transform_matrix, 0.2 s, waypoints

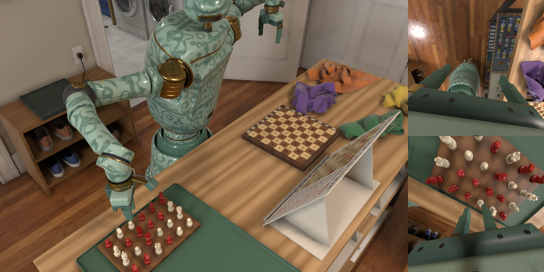R 252 -662 856, 0 1 -100, 49 -87 -1, 26. L 262 428 947, 1 0 -100, 89 -46 1, 110. Base. Camera 742 -1084 1630, -38 67 -64, 88 47 -3
right matrix: 0.870 0.492 -0.004 0.252 0.492 -0.870 0.015 -0.662 0.004 -0.014 -1.000 0.856; gripper: 0.026
left matrix: 0.465 0.885 0.006 0.262 0.885 -0.465 -0.003 0.428 0.000 0.007 -1.000 0.947; gripper: 0.110
base: 0.000 0.000 0.000

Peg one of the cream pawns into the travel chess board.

right matrix: 0.865 0.503 -0.005 0.250 0.503 -0.865 0.005 -0.669 -0.002 -0.007 -1.000 0.851
left matrix: 0.465 0.885 0.005 0.263 0.885 -0.465 -0.002 0.428 0.000 0.006 -1.000 0.947
